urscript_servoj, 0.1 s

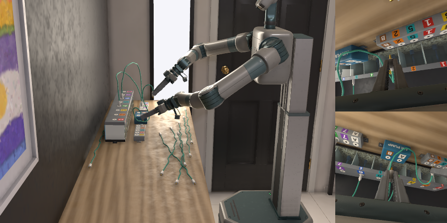R joints 71 44 -88 116 30 -68 72, 703 -170 179, 70 12 -70, -17 98 0, 10. L joints 61 28 -92 96 -1 -51 82, 762 40 91, 83 -29 -49, 33 94 1, 12. Torso joints 785. Base. Camera 647 2375 827, -1 -96 -29, -100 1 1
servoj([1.2407, 0.7602, -1.5284, 2.0168, 0.5219, -1.1850, 1.2637]) # right
rq_move(234) # right
servoj([1.0618, 0.4912, -1.6099, 1.6688, -0.0120, -0.8847, 1.4359]) # left
rq_move(231) # left
set_torso([0.785])
set_base([0.000, 0.000, 0.0000])

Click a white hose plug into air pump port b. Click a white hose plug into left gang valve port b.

servoj([1.2414, 0.7564, -1.5284, 2.0134, 0.5221, -1.1859, 1.2636]) # right
rq_move(254) # right
servoj([1.2302, 0.5748, -1.7270, 1.7952, 0.2980, -0.8238, 1.2799]) # left
rq_move(255) # left
set_base([0.000, 0.000, 0.0002])
